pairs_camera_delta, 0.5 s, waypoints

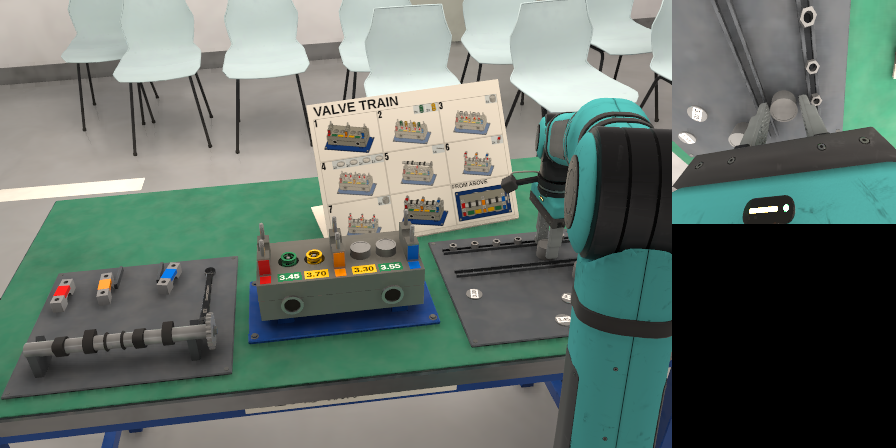R 409 40 1197, 5 85 53, -10 -52 85, 41. Camera 1500, -5 -85 -53

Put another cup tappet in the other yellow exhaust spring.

position x=-1 y=-9 z=-6 rotation rx=+0.4 ry=-0.1 rz=+0.1 grip=-40
